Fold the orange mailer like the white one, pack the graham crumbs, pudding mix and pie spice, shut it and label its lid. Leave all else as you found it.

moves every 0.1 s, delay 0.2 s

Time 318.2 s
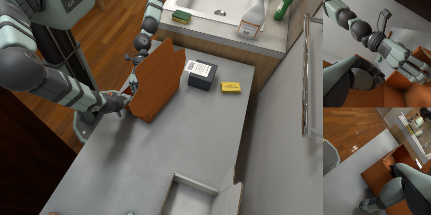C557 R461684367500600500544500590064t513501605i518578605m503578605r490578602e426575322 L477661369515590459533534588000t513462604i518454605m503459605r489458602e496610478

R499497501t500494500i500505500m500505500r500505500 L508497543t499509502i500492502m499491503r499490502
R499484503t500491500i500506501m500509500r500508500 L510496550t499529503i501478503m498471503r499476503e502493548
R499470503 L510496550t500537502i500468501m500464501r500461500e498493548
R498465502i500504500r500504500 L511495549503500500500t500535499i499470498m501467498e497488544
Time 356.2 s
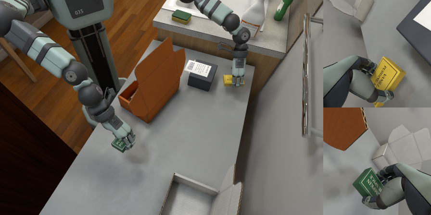C557 R468660320493599484586498450046t513511604i517569605m503569605r490569602e396578370 L585669401518598505511493599051t513494604i518431605m503431605r490432602e527602464

L484474513500501500500
L473484521500503500500
L466489527500505501500
L457492532500506501500
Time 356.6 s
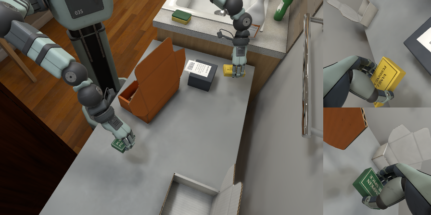C557 R468660319493599485586498450046t513511604i517569605m503569605r490569602e396578370 L579660406519598504513493599051t513494604i518431605m503431605r490432602e531590478

Rt501512498i500493499m499497499 L450495535500507500500t499488500
L445497533500509500500e498507552
L443499529500511501500
L442500526501512501500
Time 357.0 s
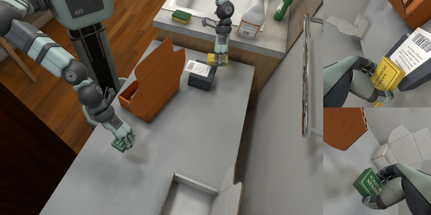C557 R468660320493599484586498450045t513511604i518569605m503569605r490569602e396578370 L559658421519598502523494597051t512494605i518431605m503431605r490432602e531588503

L442501523501512501500
L442502519500512500500
L442501513500512500500
L441500502501512501500
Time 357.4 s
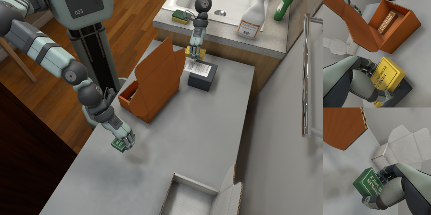C557 R468660320493599484586498449045t513511604i518569605m502569605r490569602e396578370 L534659431519598498540493591051t512494605i518431605m503431605r490432602e528595518

L440501489501512501500
L447502476500509500500
L454502465500505500500
L461501456e505476435
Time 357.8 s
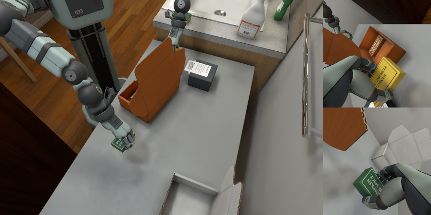C557 R468660320493599484586498449045t513511604i518569605m502569605r490569602e396578370 L507660424519598496555493583051t512494605i518431605m503431605r490432602e529590511

L465502451500501501500e500483431
L467505452e494489433
L472506459
L484503478499500500500
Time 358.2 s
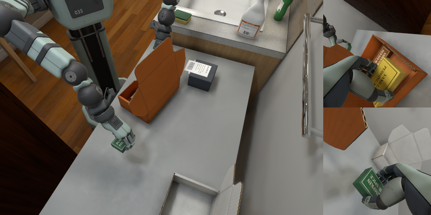C557 R468660319493599485586498450045t513511604i518569605m502569605r490569602e396578370 L492662403518598497557492582051t512494605i518431605m503431605r490432602e530581482

hold
hold
hold
hold
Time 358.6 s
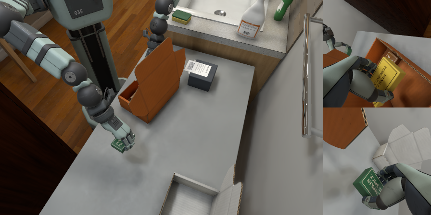C557 R468660320493599484586498450045t513511604i518569605m502569605r490569602e396578370 L490663400518598496557493582051t512494605i518431605m503431605r490432602e528581474

Rt499512499m501497500
L499499499
hold
hold
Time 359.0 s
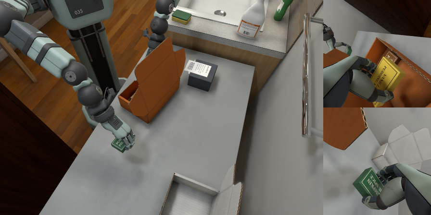C557 R468660319493599485586498449046t512511604i518569605m503569605r490569602e396578370 L490663400518598496557493582051t512494605i518431605m503431605r490432602e528581474

L503511498
L507523496
L507528496
L504528497
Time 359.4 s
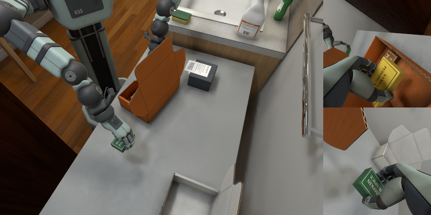C557 R468660320493599484586498449046t512510604i518568605m503569605r490569602e396578370 L492668399518598496557493582051t512494605i518431605m503431605r490432602e528583473

L502525499
L501520500
L500517501
L499515501
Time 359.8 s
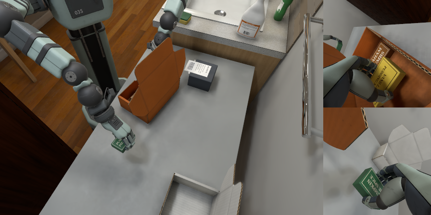C557 R468660320493599484586498450046t512510604i518568605m503569605r490569602e396578370 L493680397518598496557493582051t512494605i518431605m503431605r490432602e529590469

L499514500e500512496
L499512500e500511497
L499507501
hold
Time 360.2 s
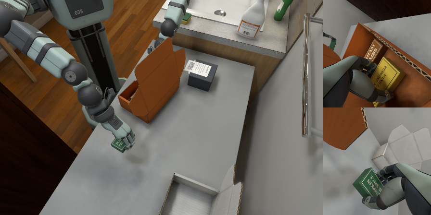C557 R468660319493599484586498450046t512510604i518568605m503569605r490569602e396578370 L493686397518598496557493582051t512494605i518431605m503431605r490432602e529594468

hold
Rt501512499r499499500
hold
hold
Lt500494500i500503500m500502500r500501500
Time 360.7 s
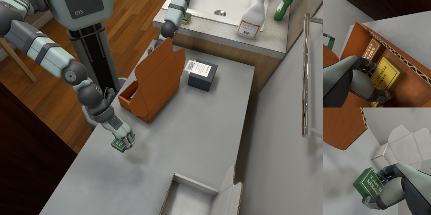C557 R468660320493599484586498449046t513511604i518569605m503569605r489569602e396578370 L493687397518598496557493582051t512494605i518431605m503431605r490432602e529595468

Lt501500500i500501500m500501500r500501500
Lt500501500i500499500m500499500r500499500
hold
Lt499500500i500499500m500498500r500498500
Lt500501500i500499500m500498500r500498500
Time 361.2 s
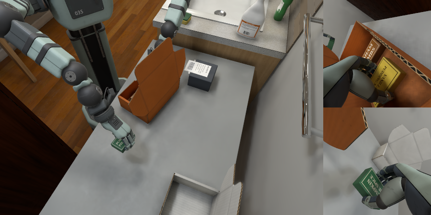C557 R468660320493599484586498449046t513511604i518569605m503569605r489569602e396578370 L493687397518598496557493582054t513497605i518429605m503430605r489431602e529595468

Lt500504500i500494500m500495500r500495500
Lt500507500i500491500m500491500r500490500
Lt500505500i500493500
Lt500501500
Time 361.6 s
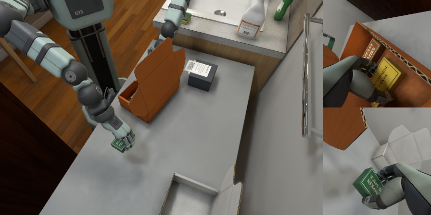C557 R468660320493599484586498449046t513511604i518569605m503569605r489569602e396578370 L493686397518598496557493582064t512501605i518424606m503425605r489426603e529595468

hold
Lt500498500
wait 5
L499499501
Rr501498500
hold
hold
L499486501t500497500i500503500m500503500r500503500
L498471501t500494500i500506500m500507500r500506500
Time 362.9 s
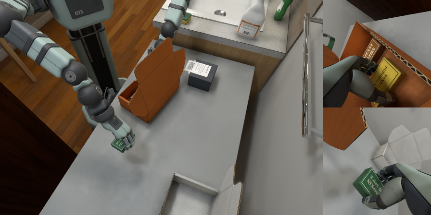C557 R468660320493599484586498450046t513511604i518569605m503569605r490569602e396578370 L493686398518598496557493582068t512501605i518421606m503420605r489420602e529595468

L495462502t500491500i500509500m500510500r500509500
R497499505 L493459506t500490500i500510500m500510500r500510500
R491499520500501500500 L495459509500499500500i500503500m500502500r500505500e501481516
R484500537500503500500 L499464514499498500500t500501500m500501500r500500499e502486521
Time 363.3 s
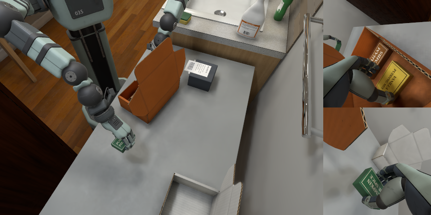C557 R468660320493599484586498450046t513510604i518569605m503569605r490569602e395578370 L492674398518598495557494582053t513494605i518428606m503428605r489428602e528585472

R481500545500504500500 L511474525498495501500t500500499i500502500m500502500r500502500
R480500547500503500500 L522485535497492502500t500498500i500502500m500501500r500502500
R482500547500503500500 L528490539496490502500t501485498i500508499m500504499
R485500545501503500500 L529491540496490502500t500499500i500501500m500502500
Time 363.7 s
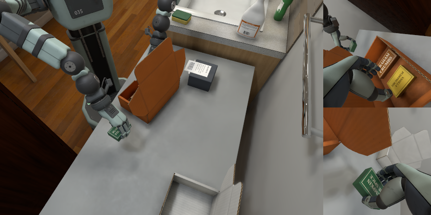C557 R461661335493599485584498446046t513510604i518569605m503569605r490569602e389569371 L495660407517598494552496585046t513490604i518431606m503432605r489432602e531583489

R493501542501503500500 L528492540496490502500t500502500
R503501540e515496507 L525492537497491502500i500498500
R516501538 L515495522499494502500
R525502535 L504499507500498501500
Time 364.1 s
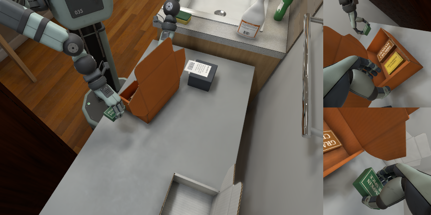C557 R457661355492599485582498442046t513510604i518569605m503569605r490569602e391565374 L508657424515598490538504592040t513487604i518434605m503434605r490433602e528595518

R531502534
R533501534
R532500535
R529500533 L498498501
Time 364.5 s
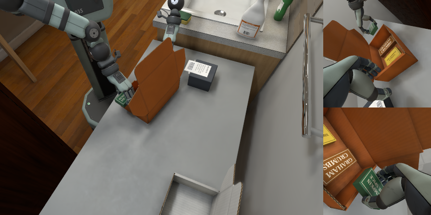C557 R469662371492599486582498442046t513510604i518569605m503569605r490569602e407566382 L510656427514599490535505593042t513488604i518434605m503434605r490433602e527597521

R518500521
hold
hold
hold
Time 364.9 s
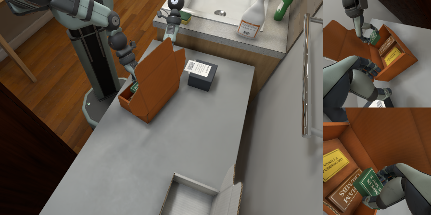C557 R480662382492599486582498442046t513510604i518569605m503569605r490569602e416567389 L511656428514599490535505593042t513488604i518434605m503434605r490433602e527597520

hold
hold
R503512498
R505525495
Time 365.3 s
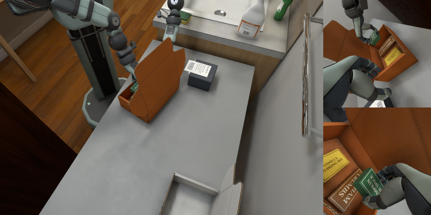C557 R479662382492599486582498442046t513510604i518569605m503569605r490569602e416567389 L510656428514599490535505593042t513488604i518434605m503434605r490433602e527597521

R504527494
R503524495e508522496
R501519498e506519497
R499514500e505514499
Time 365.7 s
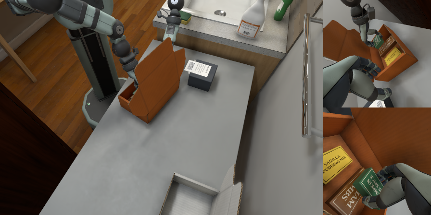C557 R482672380492599486582499442046t513510604i518569605m503569605r490569602e420576388 L510656427514599490535505593042t513488604i518434605m503434605r490433602e527597520

R499512501
R499511501
R499507500
hold
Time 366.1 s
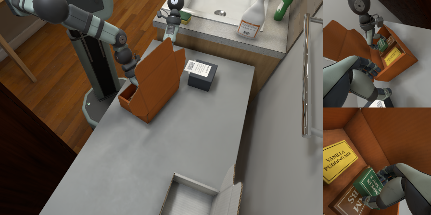C557 R482679380492599486582498442046t513510604i518569605m503569605r490569602e422581387 L510656428514599490535505593042t513488604i518434605m503434605r490433602e527597521

hold
R498499501
Rt500509499i500495500m500498500r500499500
Rt500503500i500498500m500499500
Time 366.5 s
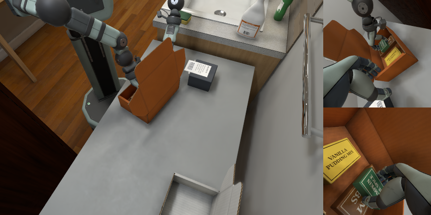C557 R482681379492599486582498442046t513510604i518569605m503569605r490569602e422582387 L510656428514599490535505593042t513488604i518434605m503434605r490433602e527597521

Rt500499500i500501500m500501500r500501500
hold
Rt500499500i500501500m500501500r500501500
Ri500501500m500501500r500502500
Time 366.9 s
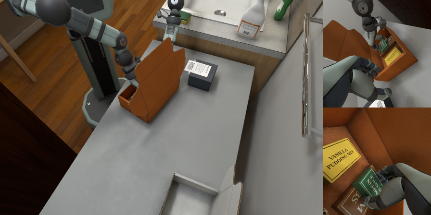C557 R482681379492599486582498442048t513509604i518570605m503570605r490570602e422582387 L510656428514599490535505593042t513488604i518434605m503434605r490433602e527597521

Rt500497500i500503500m500503500r500504500
Rt500494500i500506500m500507500r500507500
Rt500492500i500508500m500508500r500507500
Rm500505500
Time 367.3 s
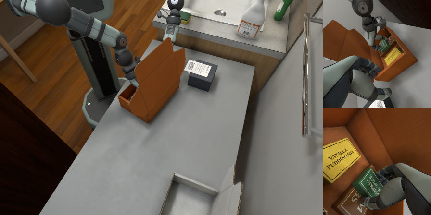C557 R482681379492599486582498442052t513507604i518572605m503572605r490573602e422582387 L510656428514599490535505593042t513488604i518434605m503434605r490433602e527597521

hold
hold
hold
hold
hold
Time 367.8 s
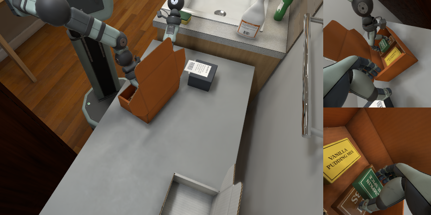C557 R482681379492599486582498442066t513500605i518579605m503578605r490579602e422582387 L510656428514599490535505593042t513488604i518434605m503434605r490433602e527597521

hold
R498500500
hold
R498499500
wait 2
R498486501
R497474502
R496470502
R495471503
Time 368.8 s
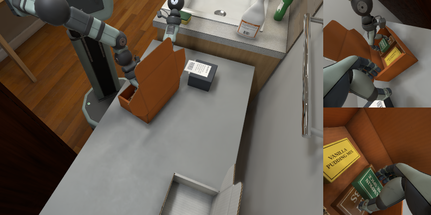C557 R481675380492599486582498442066t513500605i518579605m503578605r490579602e420577387 L510656428514599490535505593042t513488604i518434605m503434605r490433602e527597521

R489475506500500497500
R482481510501500494500
R474488514502500492500
R468493517502499490500e480492488
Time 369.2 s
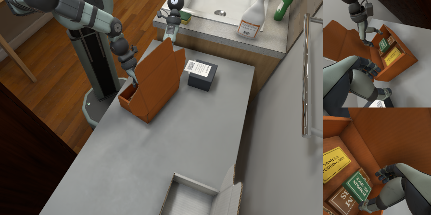C557 R477665382497599486582495442066t513500605i518579605m503578605r490579602e414568387 L510656428514599490535505593042t513488604i518434605m503434605r490433602e527597521

R466495518502499489500e481496487
R468496517502499490500
R480498511501500494500
R493499504
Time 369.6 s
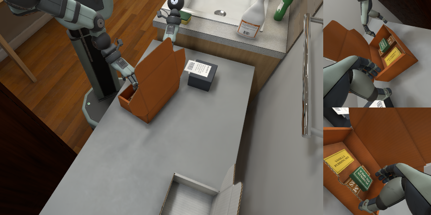C557 R465662389511599489581485443066t513500605i518579605m503578605r490579602e406565382 L510656428514599490535505593042t513488604i518434605m503434605r490433602e527597520

R499499501500500500500
hold
R498500500
R497500499 L498499499 B500500501
